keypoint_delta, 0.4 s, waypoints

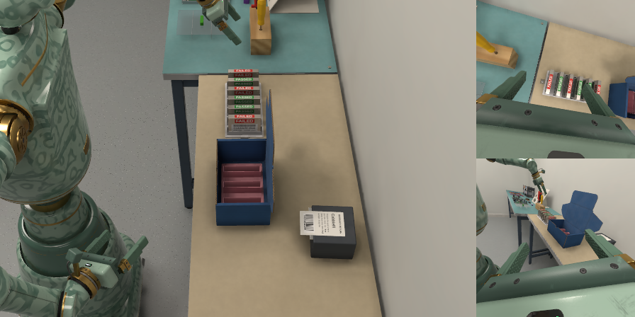R -258 1165 776, 49 8 87, 81 -42 -42, 110. L -4 1130 1516, 58 82 1, 2 0 -100, 110. Base. Camera 1375, 0 75 66, 100 0 0

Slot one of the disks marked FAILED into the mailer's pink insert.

R500596500 L502595500498501500498500500 B500500500
